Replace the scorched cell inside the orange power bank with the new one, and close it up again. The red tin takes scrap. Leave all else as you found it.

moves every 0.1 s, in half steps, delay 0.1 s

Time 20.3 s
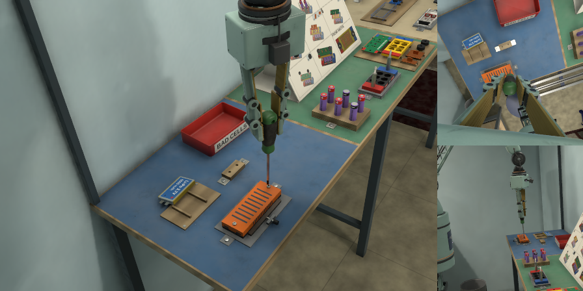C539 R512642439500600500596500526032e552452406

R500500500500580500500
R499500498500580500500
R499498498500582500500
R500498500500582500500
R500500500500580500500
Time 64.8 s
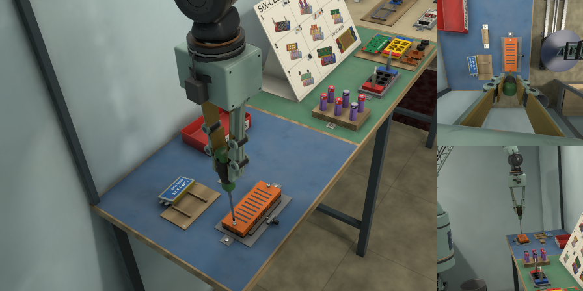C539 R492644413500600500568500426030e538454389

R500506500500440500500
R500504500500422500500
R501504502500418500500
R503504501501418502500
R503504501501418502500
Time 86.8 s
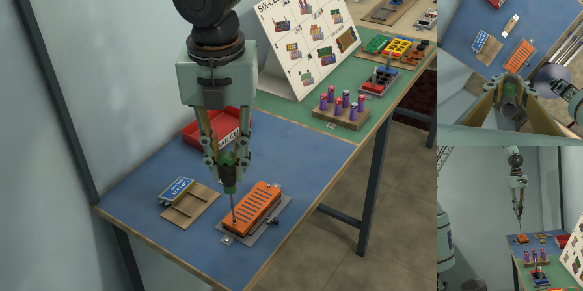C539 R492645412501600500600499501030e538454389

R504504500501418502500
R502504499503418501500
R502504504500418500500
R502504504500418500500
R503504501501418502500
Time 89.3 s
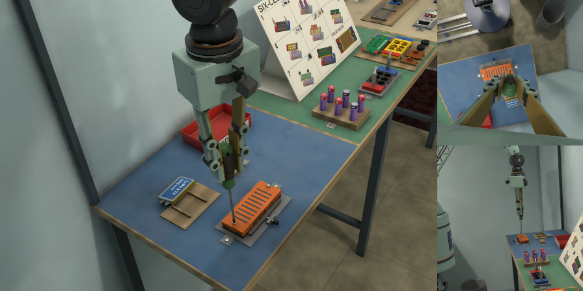C539 R492645414500600500423500436030e538454390

R498504501499486498500
hold
hold
R500496500
R500488500500506500500
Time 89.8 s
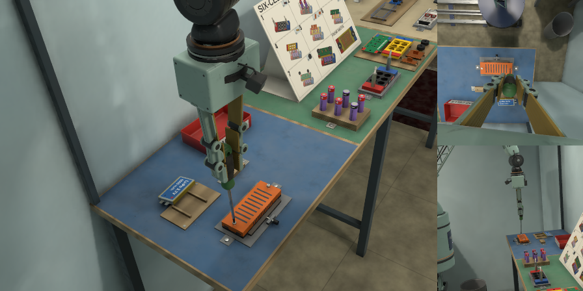C539 R492645414500600500431500428030e538454390

R500488500500534500500
R503494501500564500500
R503500501500578500500
R501500502499580498500
R503498501500580500500
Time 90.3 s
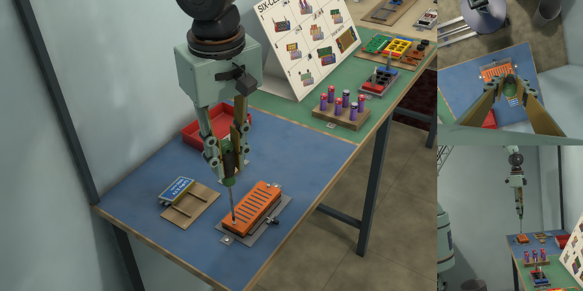C539 R492643414500600500405500468030e539453390

R504500500500580500500
R504500500500580500500
R501500497502580499500
R500500496501580497500
R504498498500580500500
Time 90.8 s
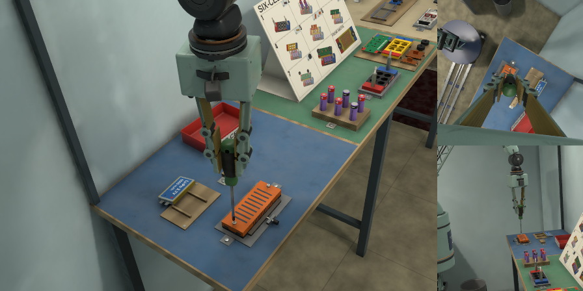C539 R493643414501600500410501543030e539453389

R503500501500580500500
R501500497500580500500
R499500498499580498500
R500500500499580498500
R501498497500580500500
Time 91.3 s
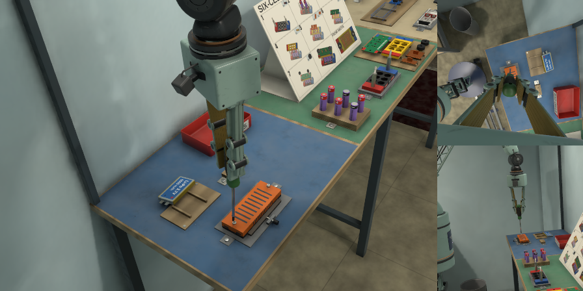C539 R493643414502600500464501593030e539453390

R499500498500580500500
R498500496502582499500
R499500498500584500500
R500498496500584500500
R499498498500582500500
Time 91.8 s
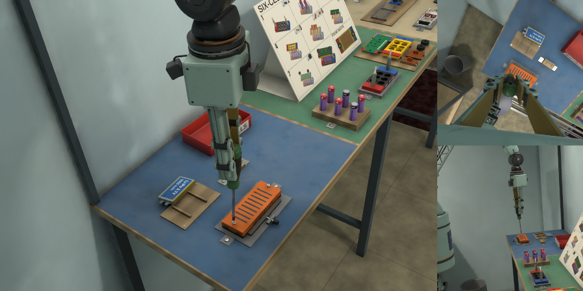C539 R493643413501600499540500591030e540453389

R498500496500580500500
R499500498500580500500
R497500499500580500500
R497500499500580500500
R499500498500580500500
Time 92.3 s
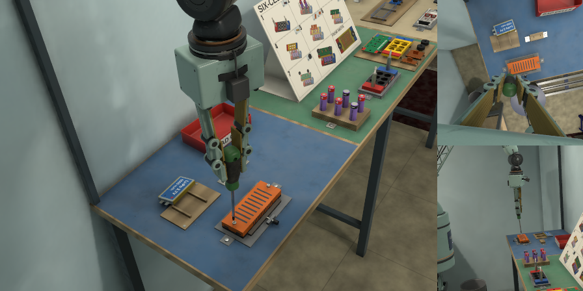C539 R492643413501600499593500538030e540453389

R497498499500580500500
R496500502500580500500
R496500502499580498500
R498500501500580500500
R498500501500580500500
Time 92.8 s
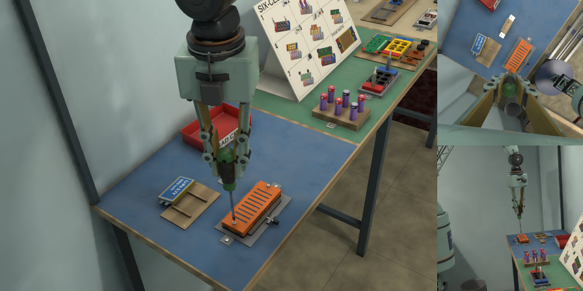C539 R492643413500600499593499463030e539453389

R497500503500578500500
R498508501500550500500
R500516500500514500500
R500512500500472500500
R504504498501438502500
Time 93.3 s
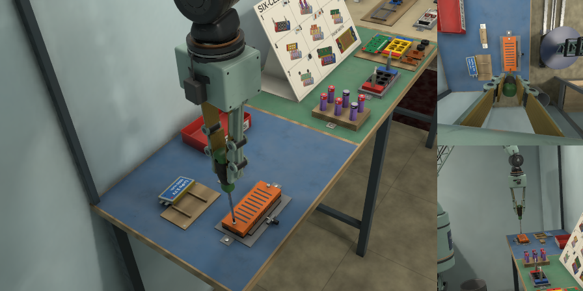C539 R491645413500600498570499429030e538454390

R503504497503422501500
R503504497503420501500
R503504501500418500500
R503504501500418500500
R501504502500418500500
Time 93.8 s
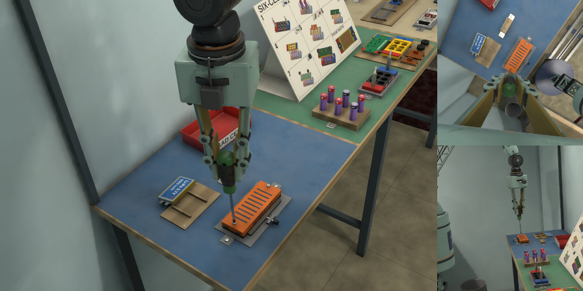C539 R492645412500600499600500493030e538454390

R500504500502418499500
R503504503501418502500
R503504501501418502500
R501504502500418500500
R501504502500418500500
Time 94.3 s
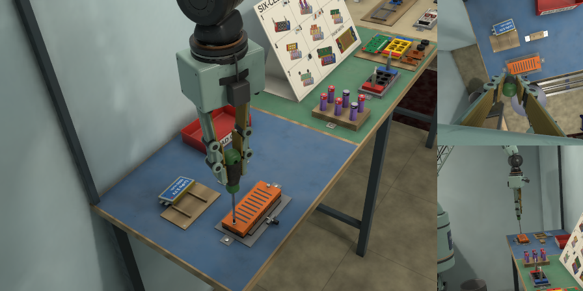C539 R493645413501600499578500563030e538454390

R503504501501418502500
R503504501501416502500
R502504504500416500500
R502504504500416500500
R500504504500416500500
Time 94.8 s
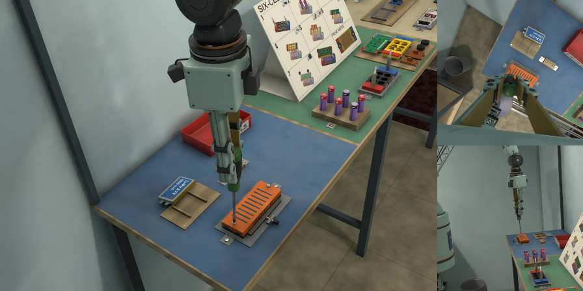C539 R493645413501600499511501599030e539454390

R500504504500418500500
R502504504501418502500
R499504503501418502500
R498504501503418501500
R496504502502418499500
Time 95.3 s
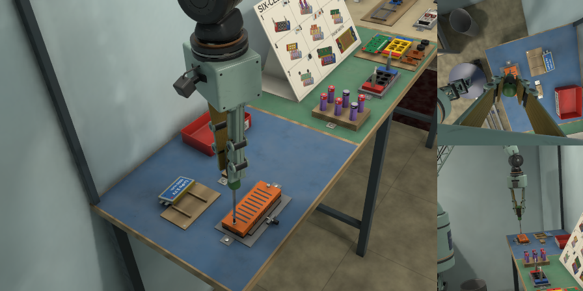C539 R493645414501600499439501579030e538454390

R499504503501418502500
R499504503501418502500
R499504503501418502500
R494504501502420499500
R494504501502420499500
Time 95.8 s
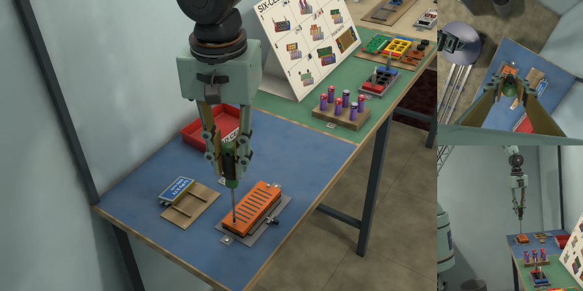C539 R493645414500600500401501515030e538454390

R498504501501436502500
R502504499502468504500
hold
hold
hold
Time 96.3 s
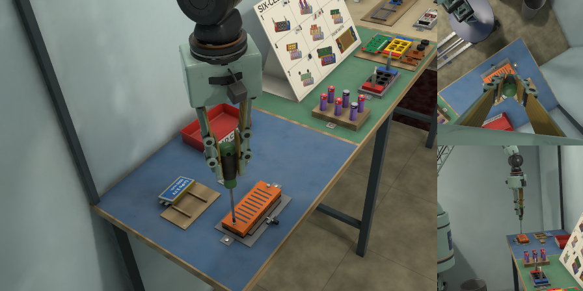C539 R492645414500600500402500480030e538454390

R498486501
R498470505502500504500
R492464517507502512500
R483472531513504520500
R482476543515508524500
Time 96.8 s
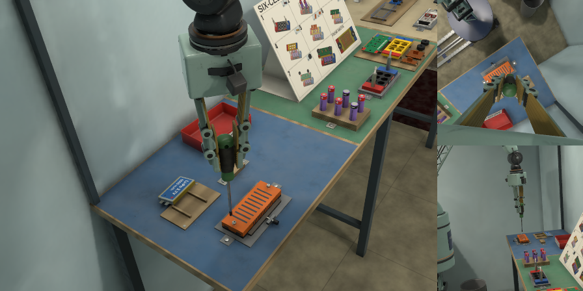C539 R491639417494600504402495481030e545449388

R487480556514510527500
R499484568514510527500
R503488577513512525500
R511494569512512523500
R520496561511510519500
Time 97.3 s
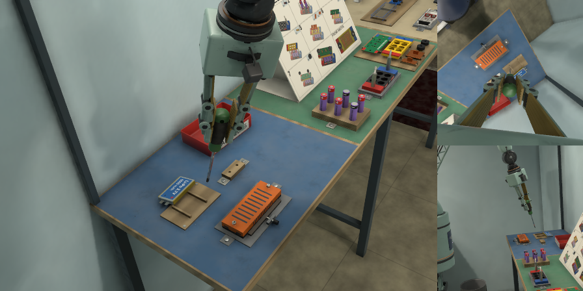C539 R489635433472595518404474489030e552447393

R526500554513510519500
R526506550510512517500
R536512556509516520500
R542512565503520523500
R542512565500524524500
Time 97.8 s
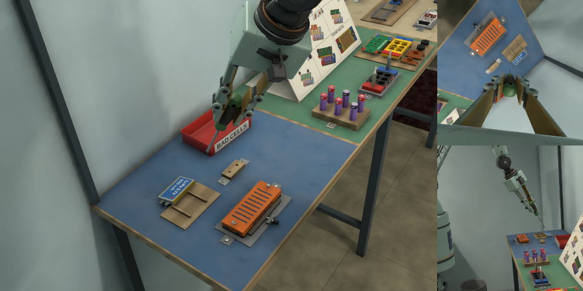C539 R496637448458586528410457496030e556450406

R542514566495526524500
R542516566492526526500
R544516564490526526500
R541514563487524525500
R539516559487524525500
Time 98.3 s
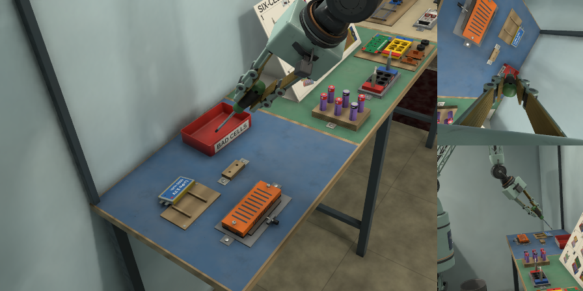C539 R507640465445577533425437520030e563459429

R538518557485522526500
R539518553486520528500
R539520544484520529500
R535518539483518527500
R533522536482518528500
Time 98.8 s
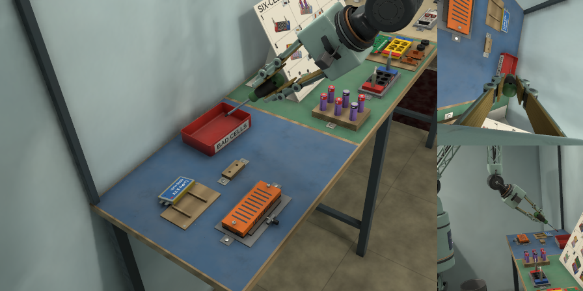C539 R518645479434567535449426544030e575472452

R533522531482516528500
R533522525480516529500
R531524521480514529500
R530524519480514529500
R530528519480512529500
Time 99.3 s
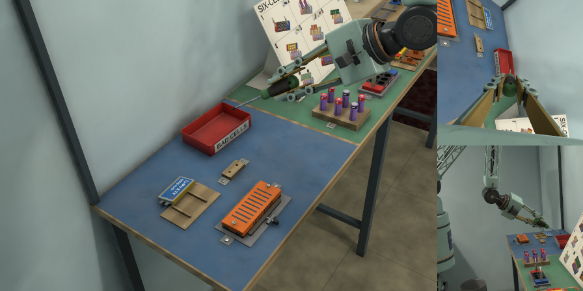C539 R526651487424555534476427564030e588489473

R534528518480512529500
R539530518478514529500
R541532513478514529500
R542532512479512527500
R541534504477512528500
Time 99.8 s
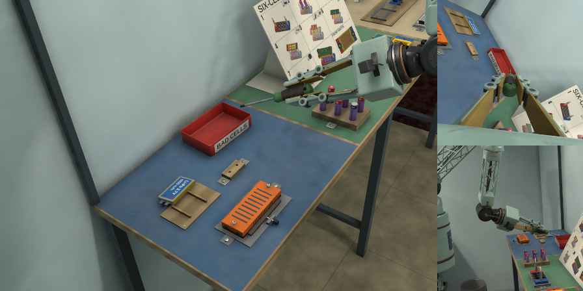C539 R536659491416541535503439579030e606512490

R540536497477510528500
R538534492477512528500
R536534488475510528500
R534534483475510527500
R533534481476508526500
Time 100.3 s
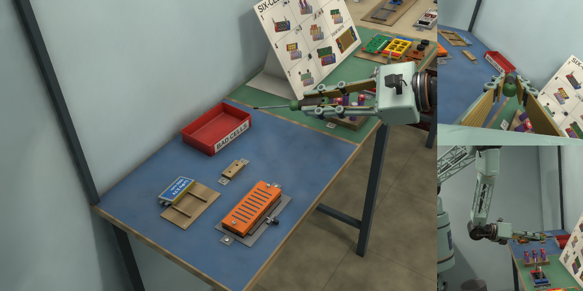C539 R547668490411527536525462589030e623538502

R532534477477508528500
R529534476475508528500
R527534473475508528500
R525534472478506525500
R519536479484504518500
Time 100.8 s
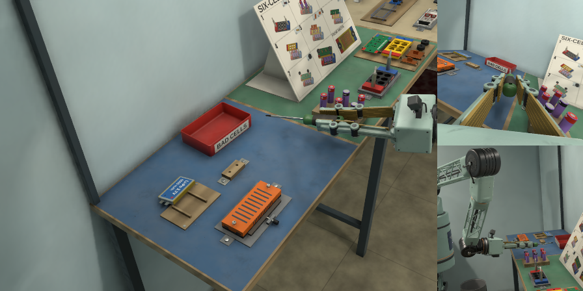C539 R555677483409513539538492592030e638566507

R510538487491502510500
R501540493495502504500
R499538498
R500522500
hold
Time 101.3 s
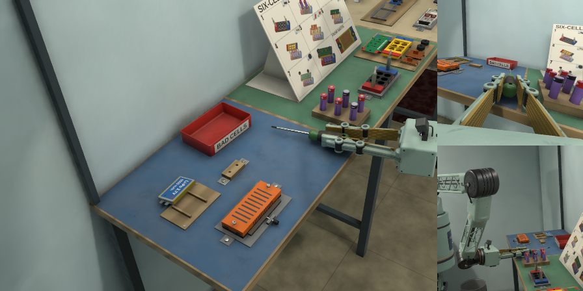C539 R556687480409508540540500592030e640581508

R500500500
hold
R500500500500500500520
hold
hold
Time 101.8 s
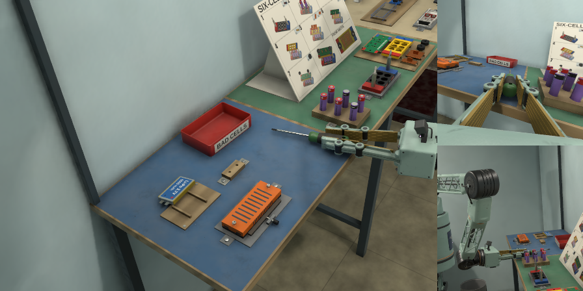C539 R557688480409509540540500591030e640579508

hold
hold
hold
hold
hold
R500480500
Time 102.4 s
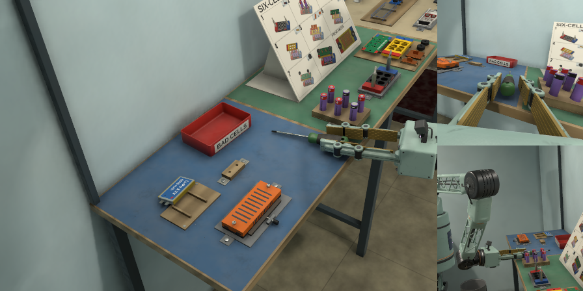C539 R557688480409509540541500591050e640580508

R500460500
R497448497499496498500
R490446491497490499520
R469456470496480500500
R452470451493472499500
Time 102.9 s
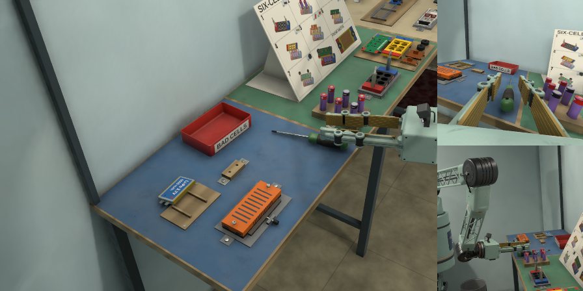C539 R554675477407511534534501594053e638563507

R451484454492466497500
R462492464495462493500
R467498469498460490500
R464500468499462487500
R460500465502464484500
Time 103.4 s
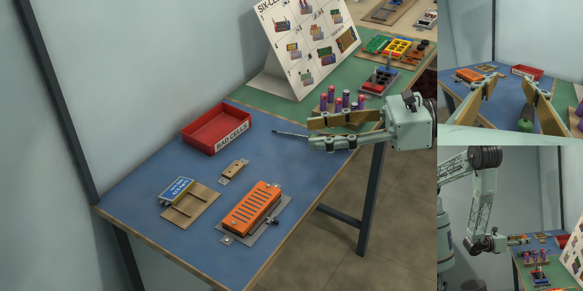C539 R543673467402518502503504600070e626546504

R456502460503464483500
R455500457503464483500
R455502457503464483500
R455502457505464482500
R455502457507466482500
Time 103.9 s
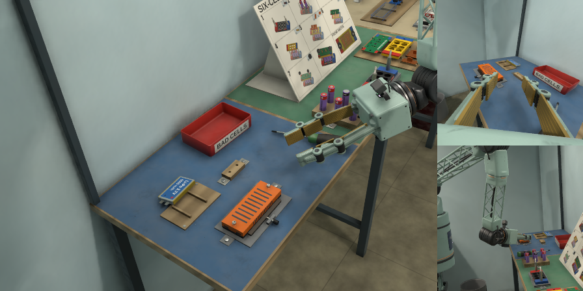C539 R531674455410532471471503596070e604530498

R453500457510468483500
R452500456512468482500
R454502455512468482500
R456502454512468482500
R456502454513468481500
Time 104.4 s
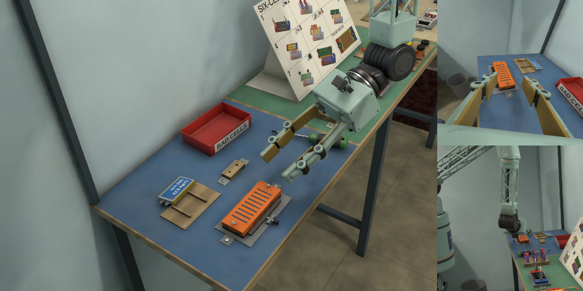C539 R518674443428549451444501583070e579514486

R453502453516468482500
R453500453517470484500
R456502454517472484500
R463502460514476487500
R470500467513480490500
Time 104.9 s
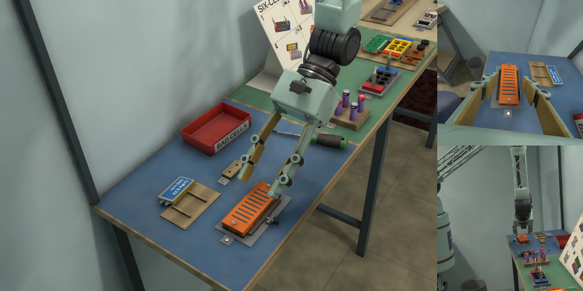C539 R506675431451566442424500564070e554502468

R484500483
hold
R501500502500500500500
hold
hold
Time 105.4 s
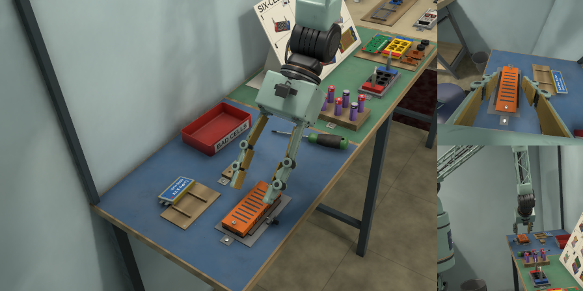C539 R504675429456569442420500560070e550499463

R495516493
R492532486
R491540489
R498534495
R500520500
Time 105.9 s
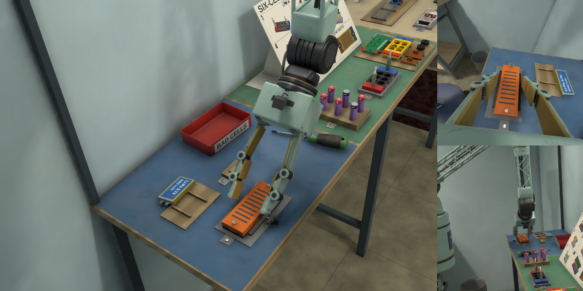C539 R503682427456569442420500560070e546506466

hold
hold
R500500500500500500480
R500500500
hold
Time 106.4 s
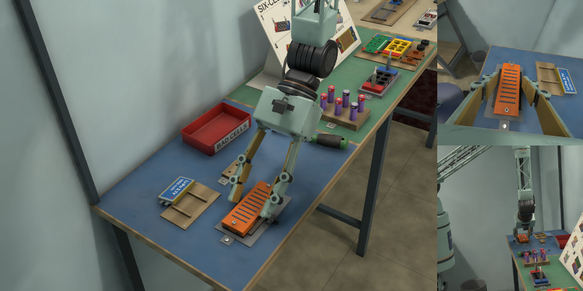C539 R503683427456569442420500560068e546507466

hold
hold
hold
R500500500500500500493
R500500500500500500504
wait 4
R500490500
R500478500
R502472499
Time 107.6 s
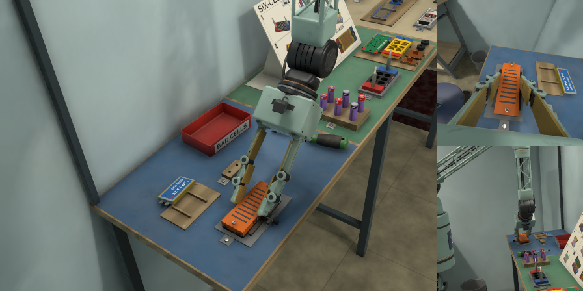C539 R503681427456569442420500561055e547505465

R500474500
R500484500
hold
hold
hold
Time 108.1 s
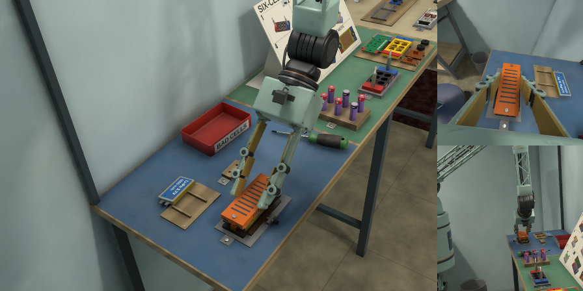C539 R503677427456569442420500560055e548502463

R508490518500502500500
R520482539500504500500
R534484566500510500500
R542492584500516500500
R548496593498518501500
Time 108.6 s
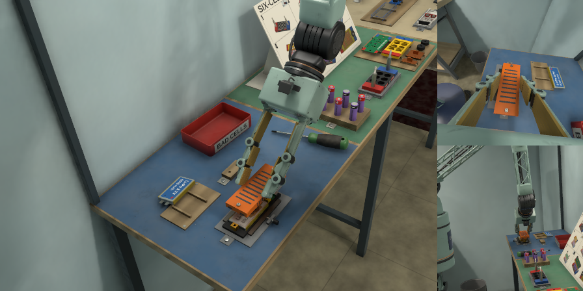C539 R508674437453569445424500565055e559500469

R550500594500516500500
R548506595502518499500
R547512591502520499500
R539528579502518499500
R529546561502512499500
